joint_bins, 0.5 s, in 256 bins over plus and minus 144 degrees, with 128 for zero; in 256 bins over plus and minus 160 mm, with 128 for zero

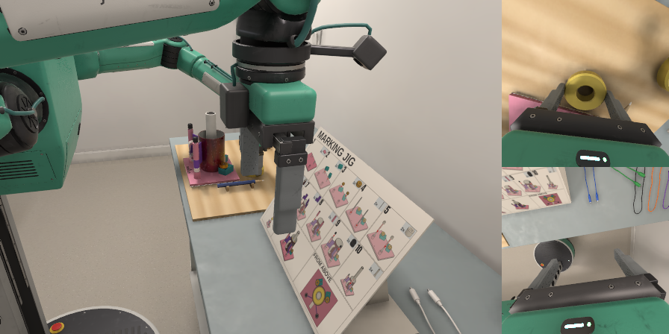R joints 11 113 2 104 115 -97 14, 425 -549 384, 0 0 -100, 0 -100 0, 110. L joints 89 34 -110 88 90 -69 63, 634 190 33, 0 0 -100, 17 -99 0, 78. Torso joints 644. Base. Camera 313 -871 579, 26 86 -44, 96 -27 2

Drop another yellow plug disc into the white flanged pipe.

128 128 128 128 128 128 128 255 134 130 130 131 132 123 128 162 131 128 128 128
